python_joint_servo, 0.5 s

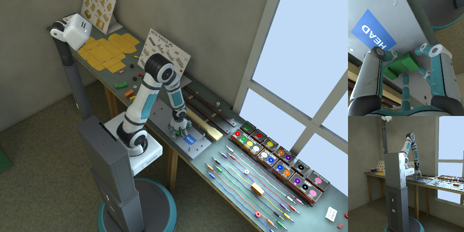R joints 0 24 141 19 10 -109, 406 13 39, 10 6 -99, -1 100 6, 59, tips 0 -36 147, 43 -14 146, 22 30 147, -23 31 146, -71 -23 147. Torso joints 754. Base. Camera -333 -663 1446, 44 44 -78, 73 -68 3
arm.servo_j([0.005, 0.411, 2.467, 0.340, 0.174, -1.911])
arm.gripper.move(0.059)
arm.move_thumb(0.000, -0.036, 0.147)
arm.move_index(0.043, -0.014, 0.146)
arm.move_middle(0.022, 0.030, 0.147)
arm.move_ring(-0.023, 0.031, 0.146)
arm.move_little(-0.071, -0.023, 0.147)
torso.move(0.754)
base.move(0.000, 0.000, 0.000)

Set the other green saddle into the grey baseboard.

arm.servo_j([-0.104, 0.141, 2.482, 0.100, 0.422, -1.529])
arm.gripper.move(0.060)
arm.move_thumb(0.000, -0.037, 0.147)
arm.move_index(0.044, -0.014, 0.146)
arm.move_middle(0.022, 0.031, 0.147)
arm.move_ring(-0.023, 0.031, 0.147)
arm.move_little(-0.072, -0.023, 0.147)
